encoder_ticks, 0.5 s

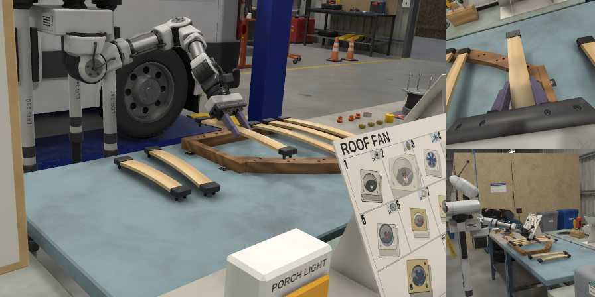R joints -88 108 97 121 121 35 -57, 782 191 89, 79 -1 -61, -1 -100 0, 38. Torso joints 541. Base. Camera 1738 -782 479, -69 65 -31, 67 74 6
1046,3277,3146,3427,3420,2445,1400,38,541,0,0,2048

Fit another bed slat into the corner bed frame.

999,3261,3181,3258,3134,2343,1775,28,541,0,0,2048
